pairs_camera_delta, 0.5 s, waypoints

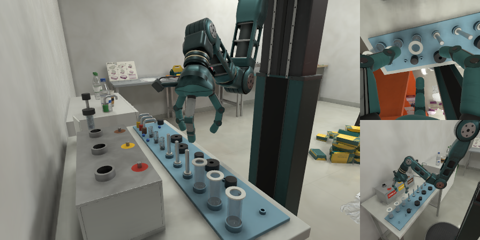R 41 25 532, 4 95 31, 28 -31 91, 76, tips 0 -47 153, 40 23 153, -40 23 153. Base. Camera 376, -4 -95 -31

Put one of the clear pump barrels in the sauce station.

position x=+2 y=+41 z=+13 grip=+1 thumb thumb_x=+0 thumb_y=-1 thumb_z=+0 index index_x=+1 index_y=+0 index_z=+0 middle middle_x=-1 middle_y=+0 middle_z=+0 | base forward=+0 left=+0 turn_left=+0.0
